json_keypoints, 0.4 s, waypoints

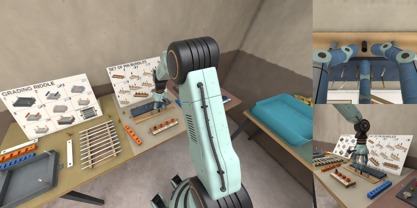R 458 -195 55, 1 1 -100, 65 76 1, 23, tips 0 -20 146, 17 10 147, -17 10 146. Base. Camera 38 160 638, 56 -44 -71, -62 -79 0
{"arm": {"points": [457.1, -195.7, 174.8, 443.9, -211.6, 54.6, 472.0, -178.4, 54.9], "thumb": [0.0, -19.6, 146.2], "index": [17.1, 9.9, 146.7], "middle": [-17.0, 10.1, 146.4]}, "base": [0.0, 0.0, 0.000]}

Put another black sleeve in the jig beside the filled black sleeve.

{"arm": {"points": [458.0, -195.5, 154.1, 444.2, -212.3, 34.1, 472.5, -179.0, 34.1], "thumb": [0.0, -19.1, 146.3], "index": [17.3, 9.9, 146.6], "middle": [-17.6, 9.7, 146.3]}}
